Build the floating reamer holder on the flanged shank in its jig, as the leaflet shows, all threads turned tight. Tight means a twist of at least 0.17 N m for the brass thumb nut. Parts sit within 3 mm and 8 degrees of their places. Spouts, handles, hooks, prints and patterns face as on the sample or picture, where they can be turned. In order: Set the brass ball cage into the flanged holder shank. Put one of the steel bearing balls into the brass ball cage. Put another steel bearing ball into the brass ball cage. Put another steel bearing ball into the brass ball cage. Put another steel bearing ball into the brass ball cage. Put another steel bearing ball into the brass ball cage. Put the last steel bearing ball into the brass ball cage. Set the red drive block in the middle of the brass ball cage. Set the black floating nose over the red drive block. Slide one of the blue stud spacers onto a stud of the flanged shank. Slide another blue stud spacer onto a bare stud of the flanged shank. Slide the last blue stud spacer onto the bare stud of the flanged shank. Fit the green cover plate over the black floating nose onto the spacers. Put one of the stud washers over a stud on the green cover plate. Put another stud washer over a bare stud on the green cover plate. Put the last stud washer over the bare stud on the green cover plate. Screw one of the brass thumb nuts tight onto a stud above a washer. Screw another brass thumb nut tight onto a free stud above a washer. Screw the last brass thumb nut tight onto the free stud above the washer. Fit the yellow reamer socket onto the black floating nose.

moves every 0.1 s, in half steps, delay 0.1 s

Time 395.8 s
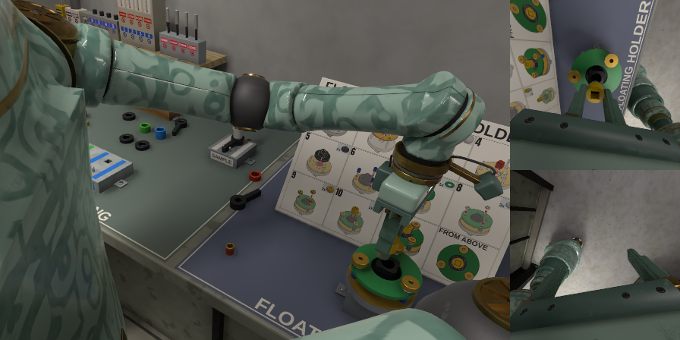C535 R532581197499600499519499402110e529544268 L557599346500600500436500424029e501565388

L507506493
L502510498
L500512500
L498512500
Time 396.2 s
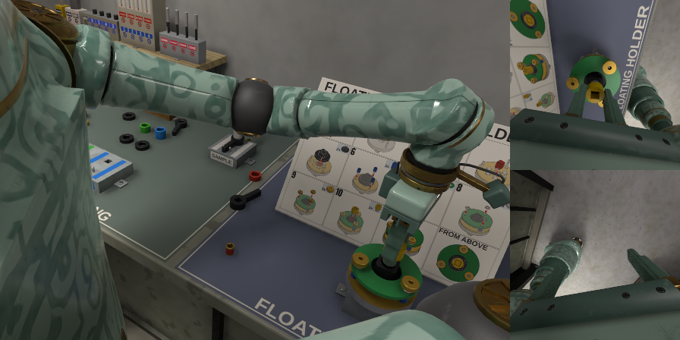C535 R532581197499600499519499402110e529544268 L558601345500600500436500424029e501566386

L498512500
L498516500e500518500
L498524500e500522500
L498530500e496522497
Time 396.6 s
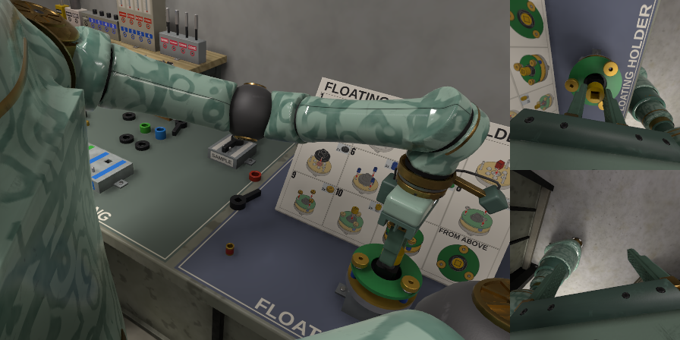C535 R532581197499600499519499402110e529544268 L558604345500600500435500424029e501569386

L498524500
L498520500
L498522502
hold
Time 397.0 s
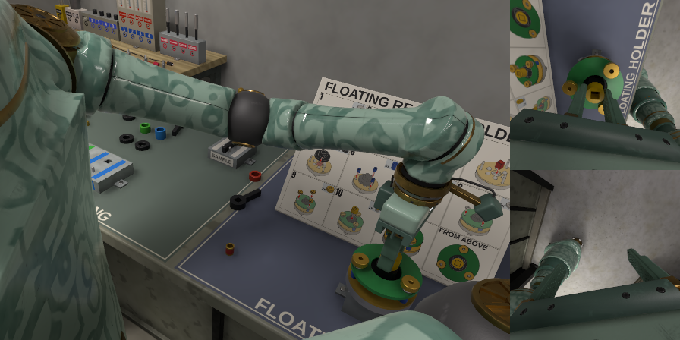C535 R531581196499600499519499402110e529544268 L558606345501600500435500424030e501571386

hold
hold
hold
L498512502
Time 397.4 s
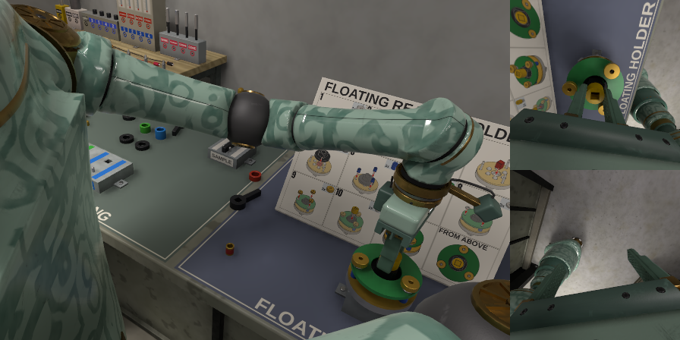C535 R531581196499600499519499402110e529544268 L558606345501600500435500424029e501571386

L498508502
L500502500
L498498500
L498498500
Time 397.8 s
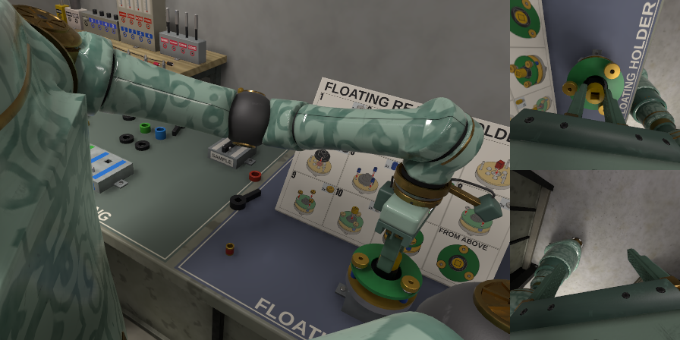C535 R532581197499600499519499402110e529544268 L558606345500600500436500424029e501570386

hold
hold
hold
L498498500500502500510
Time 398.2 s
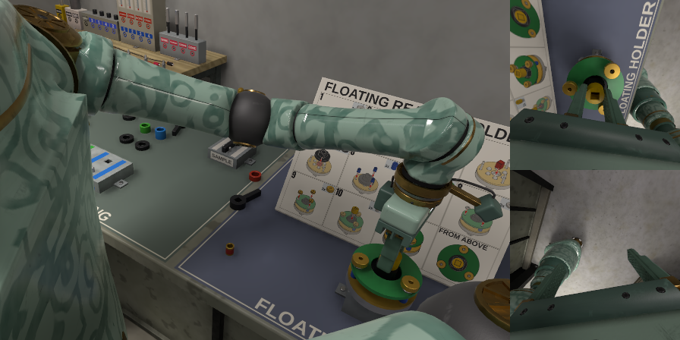C535 R532581197499600499519499402110e529544268 L558606345500600500436500424029e501570386

L498498500500502500508
hold
hold
L500498500
L500488500
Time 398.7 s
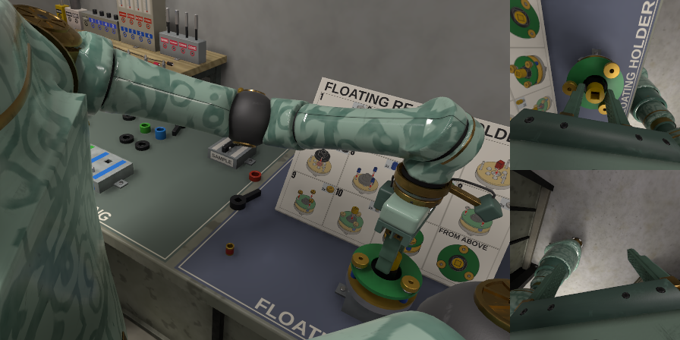C535 R532581197499600499519499402110e529544268 L558606345500600500435500424037e501570386

L498474500
L496454501
L490438503500498500512
L465426503
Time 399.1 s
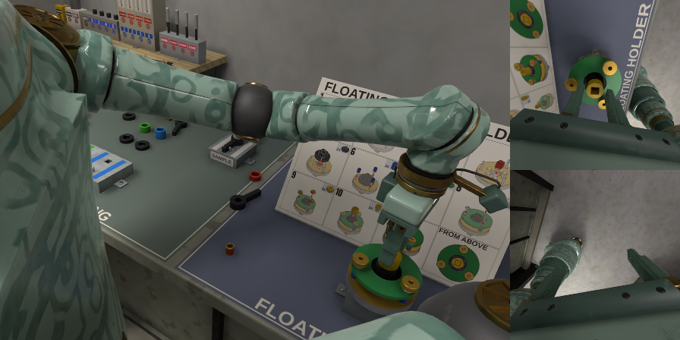C535 R532581197499600499519499402110e529544268 L558599345500600500435500424041e502563388

L443424506500500500511
L434430509
L438442508
L455458506e487446535
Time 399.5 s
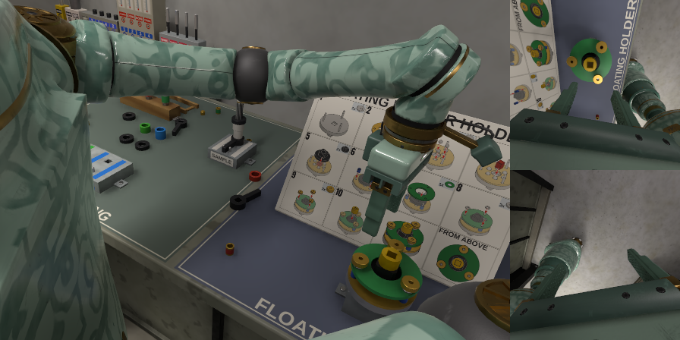C535 R532581197499600499519499402110e529544268 L546583347501600500435501424060e500551399

L471474504e491454523
L486486502
hold
hold
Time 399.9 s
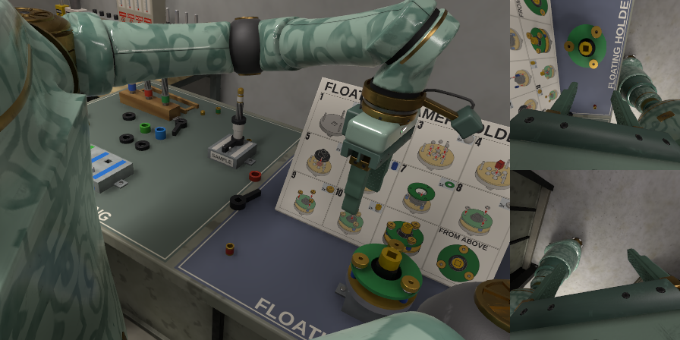C535 R532581197499600499519499402110e529544268 L541579348501600500435500424060e498545402

hold
hold
hold
hold
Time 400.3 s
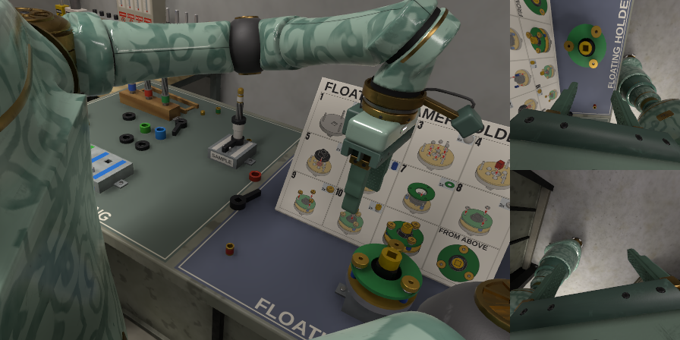C535 R532581197499600499519499402110e529544268 L541579348500600500435500424060e498545402

hold
hold
hold
